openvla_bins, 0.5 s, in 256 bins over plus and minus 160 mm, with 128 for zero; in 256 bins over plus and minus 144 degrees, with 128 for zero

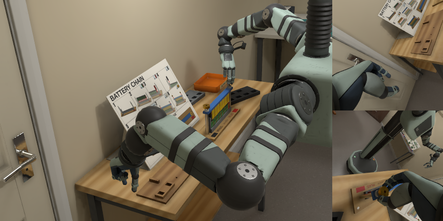R 273 -129 1779, 2 89 45, 2 45 -89, 20, tips 12 23 104, 20 55 105, 5 55 105, -9 36 47. L -96 191 1070, 7 90 43, 64 29 -71, 16, tips 13 -19 105, 13 -60 105, 5 -36 62, -9 -34 55. Base. Camera 1623, -7 -90 -43

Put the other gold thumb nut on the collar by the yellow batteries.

128 133 130 128 128 128 16 128 128 128 128 128 128 128 128 128 128 128 128 128 128 128 128 128 128 53 128 128 128 128 128 128 128 128 128 128 128 128 128 128 128
